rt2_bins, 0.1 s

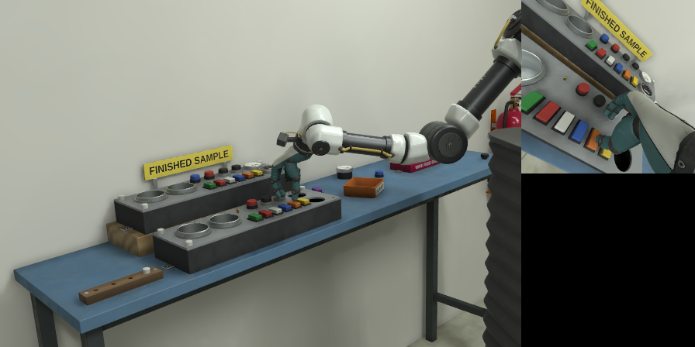R 602 -288 91, -1 1 -100, 59 -81 -1, 37, tips 16 21 125, 24 72 125, 7 73 125, -10 40 66, -21 39 60. Base. Camera 787 1226 535, -7 -97 -24, -99 9 -6

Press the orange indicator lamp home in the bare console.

0 124 121 138 127 128 135 121 127 120 127 128 137 128 128 137 128 128 128 128 128 128 128 128 128 128
